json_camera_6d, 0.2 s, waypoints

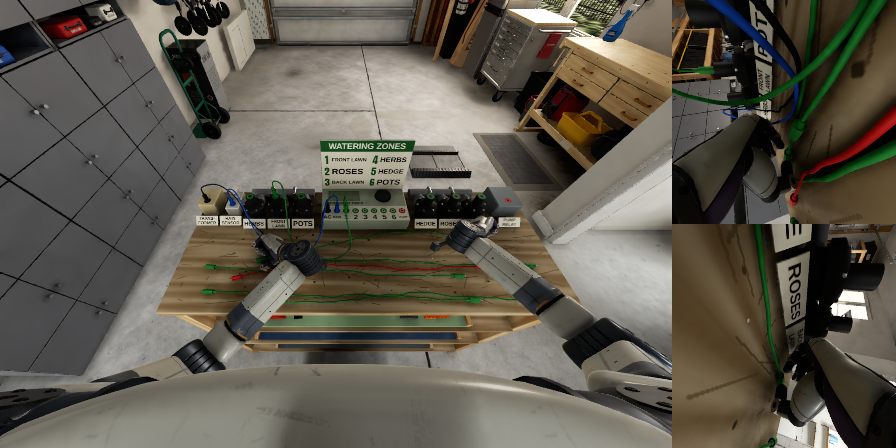R 508 57 750, 77 51 39, 22 -78 58, 10, tips 18 29 106, 18 64 108, 6 43 74, -10 40 66, -22 39 60. L -241 111 709, -77 52 38, 23 78 -59, 10, tips 18 -29 107, 17 -65 108, 6 -43 74, -10 -41 66, -21 -39 60. Base. Head 0 53. Camera 1523, 0 -60 -80
{"right": {"position": [0.508, 0.057, 0.750], "rotation": [-0.599, 0.365, 0.713, 0.219, -0.782, 0.584], "gripper": 0.010, "thumb": [0.018, 0.029, 0.106], "index": [0.018, 0.064, 0.108], "middle": [0.006, 0.043, 0.074], "ring": [-0.010, 0.040, 0.066], "little": [-0.022, 0.039, 0.060]}, "left": {"position": [-0.241, 0.111, 0.709], "rotation": [0.599, 0.360, 0.715, 0.232, 0.776, -0.586], "gripper": 0.010, "thumb": [0.018, -0.029, 0.107], "index": [0.017, -0.065, 0.108], "middle": [0.006, -0.043, 0.074], "ring": [-0.010, -0.041, 0.066], "little": [-0.021, -0.039, 0.060]}, "base": [0.000, 0.000, 0.000], "head": [-0.001, 0.926]}

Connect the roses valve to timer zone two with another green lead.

{"right": {"position": [0.508, 0.062, 0.756], "rotation": [-0.607, 0.363, 0.707, 0.227, -0.774, 0.591], "gripper": 0.005, "thumb": [0.018, 0.034, 0.106], "index": [0.018, 0.059, 0.108], "middle": [0.006, 0.044, 0.075], "ring": [-0.010, 0.040, 0.066], "little": [-0.021, 0.039, 0.060]}, "left": {"position": [-0.241, 0.115, 0.715], "rotation": [0.604, 0.352, 0.715, 0.237, 0.778, -0.582], "gripper": 0.005, "thumb": [0.018, -0.034, 0.107], "index": [0.018, -0.059, 0.108], "middle": [0.006, -0.044, 0.074], "ring": [-0.010, -0.041, 0.065], "little": [-0.021, -0.039, 0.060]}, "base": [0.000, 0.000, 0.000], "head": [-0.001, 0.926]}
